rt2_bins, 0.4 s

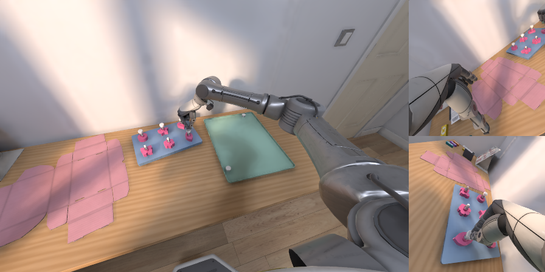R 709 -89 98, 0 0 -100, 25 97 0, 0, tips 17 43 135, 19 54 135, 7 48 68, -11 46 60. L 380 500 325, 0 0 -100, -100 0 0, 104, tips 9 10 133, 25 -112 135, 7 -113 135, -11 -113 131. Base. Head -15 44. Camera 133 -19 595, 69 -18 -70, -26 -97 0

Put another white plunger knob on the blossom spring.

0 101 113 143 133 127 128 214 124 103 132 125 155 132 128 127 134 128 126 134 128 128 128 128 128 128 0 128 128 128 128 128 128 128 128 128 128 128 128 128 128 128 128 128
